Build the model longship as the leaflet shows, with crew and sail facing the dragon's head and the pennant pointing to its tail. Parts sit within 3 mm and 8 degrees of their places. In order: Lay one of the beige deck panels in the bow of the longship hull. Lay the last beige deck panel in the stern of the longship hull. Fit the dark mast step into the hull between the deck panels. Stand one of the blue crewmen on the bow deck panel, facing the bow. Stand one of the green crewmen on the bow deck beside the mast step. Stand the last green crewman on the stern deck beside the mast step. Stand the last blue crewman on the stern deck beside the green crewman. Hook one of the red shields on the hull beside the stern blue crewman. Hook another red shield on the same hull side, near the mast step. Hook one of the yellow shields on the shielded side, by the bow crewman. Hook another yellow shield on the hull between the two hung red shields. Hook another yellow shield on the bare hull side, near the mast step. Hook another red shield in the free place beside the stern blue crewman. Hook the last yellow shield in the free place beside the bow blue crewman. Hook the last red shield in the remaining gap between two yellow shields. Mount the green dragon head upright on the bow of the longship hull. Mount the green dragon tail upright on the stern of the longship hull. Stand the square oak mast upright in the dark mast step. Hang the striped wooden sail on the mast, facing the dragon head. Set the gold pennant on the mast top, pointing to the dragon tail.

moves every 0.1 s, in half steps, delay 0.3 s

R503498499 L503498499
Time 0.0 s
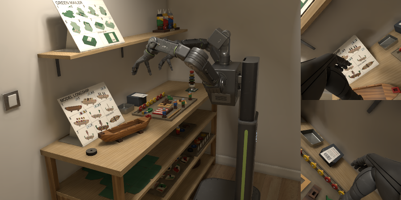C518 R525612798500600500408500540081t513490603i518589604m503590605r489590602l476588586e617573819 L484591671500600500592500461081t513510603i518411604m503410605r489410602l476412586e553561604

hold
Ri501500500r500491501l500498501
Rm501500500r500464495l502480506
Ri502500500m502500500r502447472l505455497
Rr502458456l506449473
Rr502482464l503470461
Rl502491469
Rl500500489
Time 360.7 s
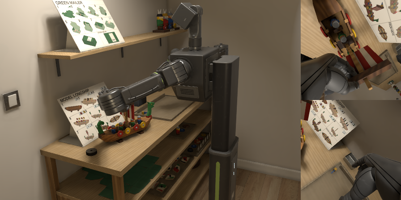C518 R515618726500600499403500524060t512489603i513587605m505537563r492534555l482533550e613572727 L460627645550496586494400500009t513472605i521451605m506450605r491464547l482465543e456590535

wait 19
R518504505502496501500t500508502i500497501 Lt503486495i498508497m499505498
R538510516503490499500t500514501i500492501 Lt501495499i499503499m500502499
R562524530508476498500t500516501i500488501 Lt500501500i500499500m500499500
R574536540511462498500t500512500i500490500 Lt500501500m500498500
R576558549517444500500t500511500 Lt500501500i500498500m500498500
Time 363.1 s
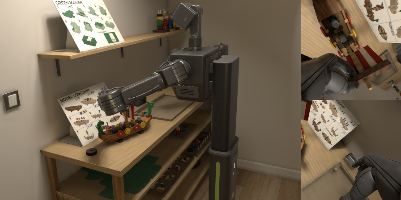C518 R516618727500600500403500523055t512493604i513586605m505537562r492534555l482533550e615573725 L460627645550496586494400500010t513473605i521451605m505450605r491464547l482465543e456590535

R565574551522430500500t500513500i500494499e530510474 Lt501502500i500497500m500497500
R534586547527420504500t500512500i499491500 Lt501505500i500494500m500494500r500501501l500500501
R500590536527416506500i500489500 L499500497t500506499i500493500m500494500
R457592521527414511500t500502500i500490500 L493500486t500504499r500501505l500502504
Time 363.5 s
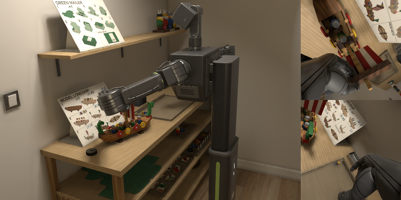C518 R528626734500600507400500499032t512510605i513573606m505537562r492534555l482533550e624574718 L460627645550497586494400500014t513475605i521449605m506448605r491464547l482465543e456590535

R424592509524416514500t500501500 L484500470501502503500i499497500r500501504l500501503
R397584498522422515500t500503499i500495499 L476498453508510513500l501501504
R382576488519432515500t501508498i501492498m500500498r500500498l501500498 L472496442516518526500r500500502l501501503
R374568480517440514500t500499500i500499500m500500501r499500500l501500501 L469490431526528544500
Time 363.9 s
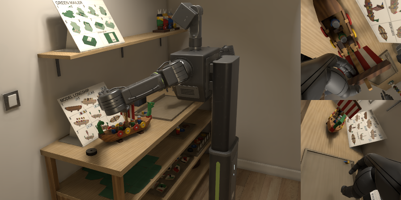C518 R527642741489598519413499451017t512519605i513561606m505536562r492534555l482533550e614574726 L459627644550497586494400500026t513480604i521442605m506442605r491466550l481466545e457589534

R371560476513448513500t500497501i500502501m500500501r500500501 L468486425532536563500t499500500r500500502
R376552472508456513500r500500501l500500501 L469482421533540576500l500500501
R388544473507464512500 L469480421529540582500r500500502
R404534474503474509500e404550495 L470478419522538585500
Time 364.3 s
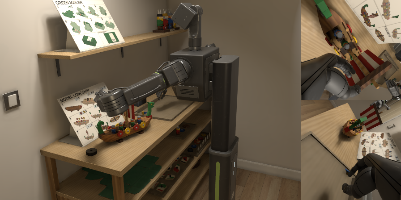C518 R506656740473594521440500420011t513522604i513556605m505536562r492534555l482533549e587574736 L454626634560498580511401489027t513481604i520441605m506441605r491466553l482467549e461588526

R422528476503482507500 L472478420518536587500
R445524482502488504500 L473478419510536589500
R466522486 L476478421502536590500
R483514493 L476476421493534589500
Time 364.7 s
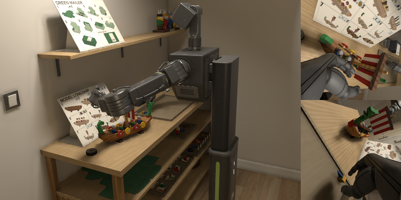C518 R486663736463591517457500410015t513520605i513559606m505536563r492534556l482533550e569582736 L449624620573520565551420467027t512481604i520441605m506441605r492466555l482467550e467583517

L478476425486534589500
R499500497 L480478426478534586500
L481478429472534585500
L481480432465532580500
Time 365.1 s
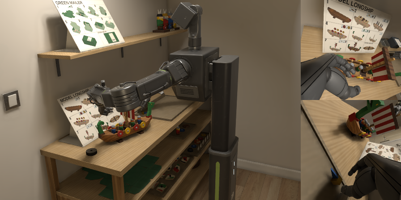C518 R480667734462591516461500408015t513520605i513559606m505536563r492534556l482533550e564585735 L444621605564558550576456453027t512481604i520441605m506441605r492466555l482467550e475575508

L483482436462530574500
L487484445463526565500e531484480
L490488454467522552500
L493492464472518541500
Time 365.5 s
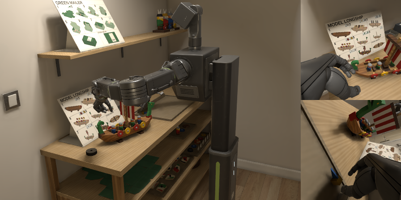C518 R480667733462591517461500408015t513520605i513559606m505536563r492534556l482533550e564585735 L439619592534591526580487441027t512481604i520441605m506441605r492466555l482467550e483568502

L495494472477514530500
L497496483485508519500
hold
hold
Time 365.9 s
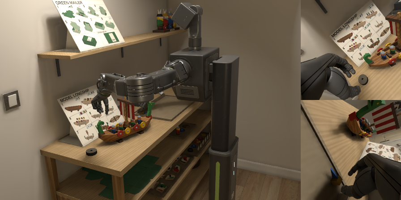C518 R480667733462591517461500408015t513520605i513559606m505536563r492534556l482533550e564586735 L436617584505600505574499432027t512481604i520441605m506441605r492466555l482467550e487566500

hold
hold
hold
R502498501 L503500499
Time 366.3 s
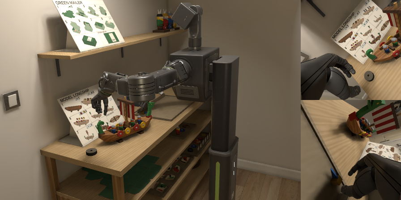C518 R480667733462591517461500408015t513520605i513559606m505536563r492534556l482533550e564586735 L435617582500600500572500430027t512481604i520441605m506441605r492466555l482467550e488566500

R503498502 L504500501
hold
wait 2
R503516499501500503500
R504532498
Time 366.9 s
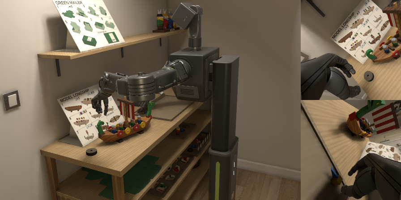C518 R480667734462591517461500408015t513520605i513559606m505536563r492534556l482533550e564586735 L436617582500600500572500431027t512481604i520441605m506441605r492466555l482467550e488566500

R504540498
R506536499
R503522499
R503510499
hold
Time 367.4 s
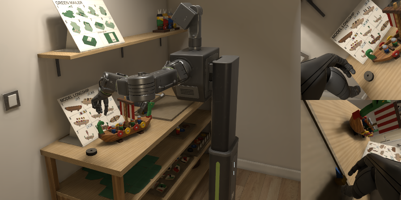C518 R480672734461590517461500408015t513520605i513559606m505536563r492534556l482533550e563590734 L436617582500600500572500431027t512481604i520441605m506441605r492466555l482467550e488566500

Ri499500500
hold
Rt500505500i500496500
Rt500506500i500494500
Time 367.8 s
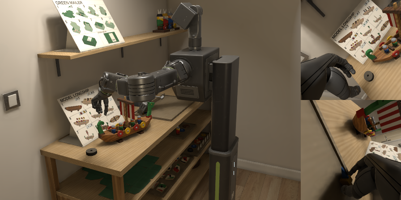C518 R480674734461590517461500408015t513520605i512558606m505536563r492534556l482533550e563591734 L436617582500600500572500431027t512481604i520441605m506441605r492466555l482467550e488566500

Rt500506500i501493500
Rt500505500i501493500
Rt500505500i501493500
Rt500502499i500496499
Rt501507498i501492497m500500498r500500499l500500499
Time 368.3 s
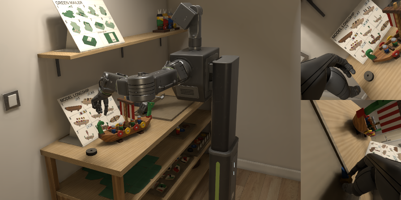C518 R480674734461590517461500408006t513526605i513552606m505536563r492534556l482533550e563591734 L436617582500600500572500431027t512481604i520441605m506441605r492466555l482467550e488566500

Rt501509497i501491497m500500497r500500497l500500498
R501496498t501511497
R501484498t501510497m500500497r500500498l501500498
R503466499i502491497r500500498l501500498
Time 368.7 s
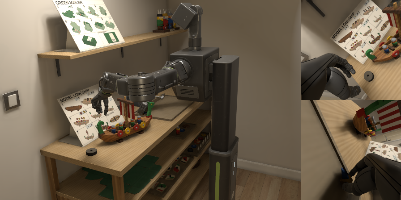C518 R480674734461590517461500408005t513526605i513550606m505537561r492534554l482533549e563591734 L436617582500600500572500431027t512481604i520441605m506441605r492466555l482467550e488566500

R503440499m500500497r500500498
R503416499
R500386500m500500497r500500498l500500498
R500366500
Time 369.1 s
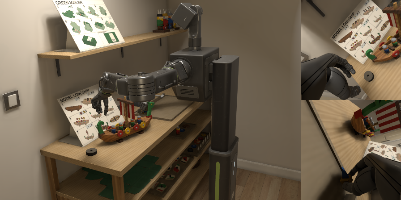C518 R480670734461590517461500408004t513527604i514551606m505537558r492534552l483533547e564588735 L436617582500600500572500431027t512481604i520441605m506441605r492466555l482467550e488566500

R500352500
R502348501e532440507
R502350501m500501499r499501499l500501499e525444505
R502360501e522450500
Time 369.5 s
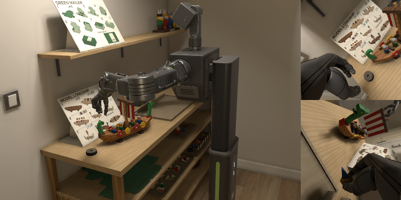C518 R480648734461590517461500408004t513527604i514551606m505537555r492534550l482533545e571578737 L436617582500600500572500431027t512481604i520441605m506441605r492466555l482467550e488566500

R501376498e514462500
R503394499e508466498
R501416498
R501436498
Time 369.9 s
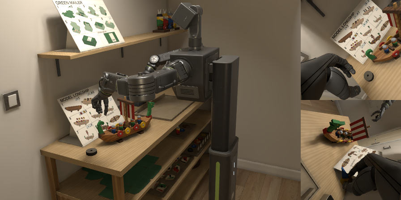C518 R480623734461590517460500408005t513527604i514551606m505538554r491535549l482534544e576569737 L436617582500600500572500431027t512481604i520441605m506441605r492466555l482467550e488566500

R501460498
hold
hold
hold
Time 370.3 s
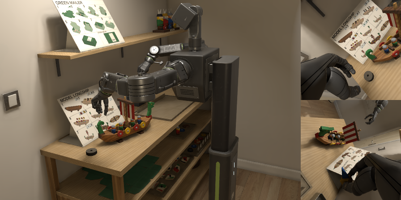C518 R480611734461590517461500408005t513527604i514551606m505538554r491535549l482534544e577565737 L436617582500600500572500431027t512481604i520441605m506441605r492466555l482467550e488566500

hold
B499504499
B496510497
Rt502508498r500501499l500501500 B493518495
B491525493
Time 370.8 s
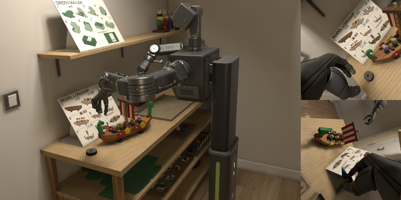C518 R480611734461590517461500408005t513527604i514551606m505538554r491535549l482534544e577565737 L436617582500600500572500430027t512481604i520441605m506441605r492466555l482467550e487566499

R501494491 B488532491
B486539489
B484545487
B482550485
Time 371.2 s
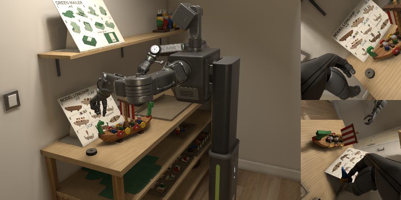C518 R481611725461590517459500409005t514527605i514551606m505538554r491536548l482535544e578565726 L434617575500600500571500429027t512481604i520441605m506441605r492466555l482467550e484566490

B480555484
B479560483
B478564482
B476566481
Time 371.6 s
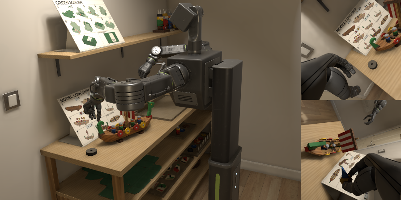C518 R483611707462590519455500411005t514527605i514551606m505538554r491536548l482535544e579565704 L429617559500600500567500426027t512481604i520441605m506441605r492466555l482467550e476566472

B475568480
B475569480
B476570480
B476569480
